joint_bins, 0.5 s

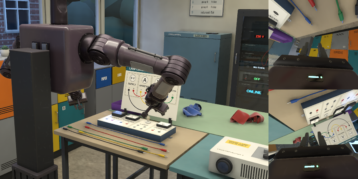R joints 45 78 -85 119 3 -27 -78, 516 -243 1044, 77 25 -59, -4 94 34, 31. L joints 18 59 -57 109 4 -70 -71, 502 320 974, 60 40 -70, -69 70 -19, 33. Torso joints 906. Base. Camera -906 -1023 1546, 81 54 -23, 56 -83 2

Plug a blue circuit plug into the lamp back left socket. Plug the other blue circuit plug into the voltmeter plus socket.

121 60 125 101 152 11 167 46 143 48 162 73 106 57 129 54 128 128 128 128
